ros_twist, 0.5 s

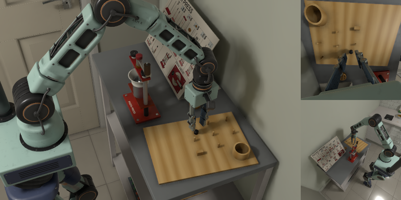R 545 -58 68, -1 0 -100, -98 -17 1, 34. Base. Camera 82 -848 1089, 24 66 -71, 94 -35 -1

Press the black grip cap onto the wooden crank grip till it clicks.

twist: {linear: {x: -0.001, y: 0.000, z: -0.023}, angular: {x: 0.00, y: 0.00, z: 0.00}}
gripper: {position: 0.034}
cmd_vel: {linear: {x: 0.000, y: 0.000}, angular: {z: 0.000}}
